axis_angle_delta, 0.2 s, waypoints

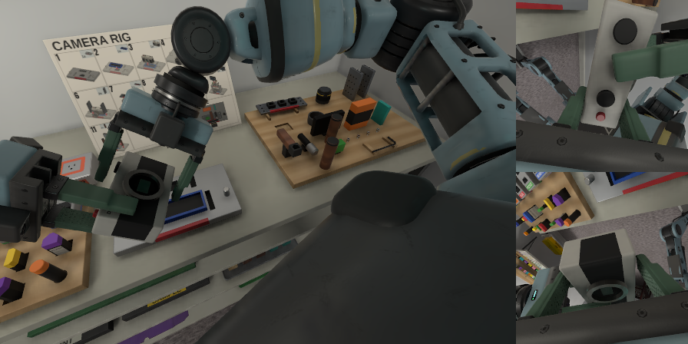R 455 -61 212, -7 69 -72, -48 -66 -58, 92. L 414 -17 216, -49 -66 -57, -28 -50 82, 42. Base. Head -42 48. Camera 188 -52 464, 50 -44 -74, -66 -75 0

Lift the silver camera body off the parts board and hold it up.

right position: 0.1 -0.8 0.8; rotation: 0.36 0.93 0.00 0.2
left position: 0.0 0.0 0.2; rotation: -0.90 -0.43 -0.06 0.5; gripper: 3.2
head: 0.2 0.0
